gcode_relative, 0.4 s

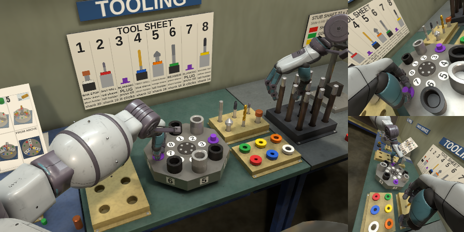R 722 -335 244, 0 0 -100, 55 84 1, 45, tips 22 25 153, 34 91 155, 9 91 154. L 794 109 91, 1 0 -100, -90 43 -1, 11, tips 21 -42 153, 34 -72 154, 8 -73 154. Base. Camera 63 318 766, 77 -29 -57, -37 -93 -4

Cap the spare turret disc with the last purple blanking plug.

T1 G91 G1 X0.0 Y0.0 Z0.0 A0.0 B0.0 C0.0 S45.7
T2 G91 G1 X0.1 Y0.2 Z-1.2 A0.0 B0.0 C0.0 S12.5
T2 M100 (thumb) -2.6 22.1 6.6
T2 M100 (index) 1.4 -11.3 3.7
T2 M100 (middle) 0.6 -10.3 3.8
